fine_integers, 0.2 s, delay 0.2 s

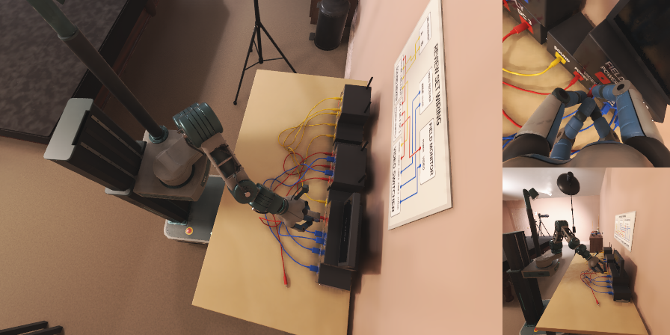R 607 -147 106, 64 -5 -76, -8 -100 0, 3, tips 0 -11 158, 27 0 157, 0 10 157, 8 0 143. Base. Camera 506 -336 1064, -13 36 -92, 99 11 -10
60652,-14727,10589,29226,-1225,10699,253,0,-1126,15837,2702,0,15735,0,1028,15728,806,0,14250,0,0,0

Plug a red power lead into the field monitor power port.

60631,-14741,10576,29227,-1227,10700,50,0,-237,15381,2655,0,15719,0,271,15282,730,0,14317,1,0,0
